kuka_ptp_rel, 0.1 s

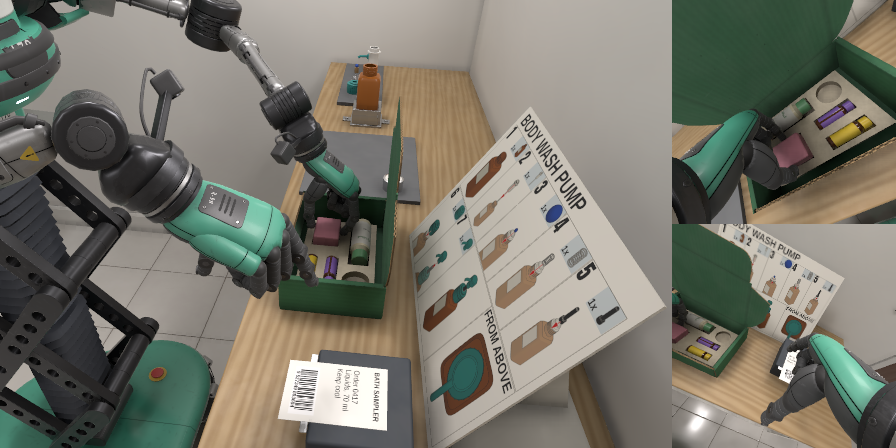R joints 40 68 -33 113 64 -65 41, 502 -266 188, -1 24 -97, 100 0 -1, 72, tips 15 -12 123, 15 105 124, 6 44 75, -10 40 66, -21 39 60. L joints 73 24 -87 82 47 -68 66, 550 33 40, -15 -1 -99, -99 1 15, 28, tips 15 -17 124, 15 -75 125, 6 -45 63, -10 -42 56, -22 -41 51. Torso joints 334. Base. Camera 611 -642 535, -6 81 -59, 99 10 4

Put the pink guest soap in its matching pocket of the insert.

R: GRIP(71.6)
L: PTP_REL {A1 0.39, A2 0.39, A3 0.31, A4 0.81, A5 0.38, A6 -0.57, A7 -0.27}
L: GRIP(31.5)
L: SET_thumb({thumb_x 0.0, thumb_y 1.5, thumb_z 0.0})
L: SET_index({index_x 0.3, index_y -1.8, index_z -0.1})
